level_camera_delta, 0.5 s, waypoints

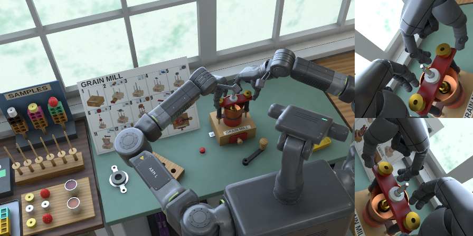R 174 1192 1097, -5 100 -2, -78 -2 63, 48, tips 15 16 125, 24 79 125, 6 79 125, -10 40 62, -21 40 55. L 75 1192 1071, 5 100 0, -35 2 -94, 47, tips 15 -16 124, 24 -78 126, 6 -78 126, -10 -40 63, -22 -40 56. Base. Camera 1387, -5 77 64, 100 7 0

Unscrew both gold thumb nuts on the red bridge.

R497497517491513515499t501500500i500499500m500499500r500500504l500499503 L518498523501488481499t500500500i500501500m500500500r500500502l500500503 B500500500
